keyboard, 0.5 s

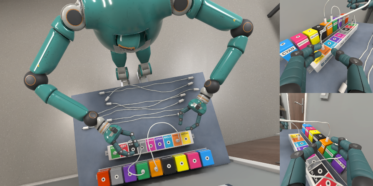R -31 810 -43, 82 11 -56, -50 -33 -80, 24, tips 0 -21 146, 12 20 147, -12 20 147. L 225 877 67, -54 34 -78, -78 17 61, 24, tips 0 21 145, 12 -20 146, -12 -20 147. Base. Camera 992, 0 97 26, 100 0 0

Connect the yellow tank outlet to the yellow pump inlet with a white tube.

R> a66 r4 w26 i3 q12 j16 x1 L> d2 r37 w22 i11 e10 l11
